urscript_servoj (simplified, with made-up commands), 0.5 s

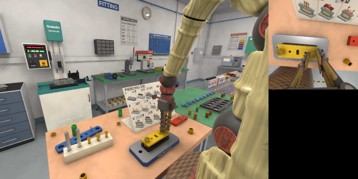R joints 16 -6 38 119 -1 29 149, 386 -101 91, -1 0 -100, 27 -96 0, 26. Torso joints 238. Base. Camera -43 337 496, 83 -47 -29, -49 -87 1
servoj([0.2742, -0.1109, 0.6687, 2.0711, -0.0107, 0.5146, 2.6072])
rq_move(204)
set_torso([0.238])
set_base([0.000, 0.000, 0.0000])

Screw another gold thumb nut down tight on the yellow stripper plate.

servoj([0.2727, -0.1114, 0.6702, 2.0715, -0.0126, 0.5134, 2.8418])
rq_move(184)
set_base([0.000, 0.000, -0.0001])
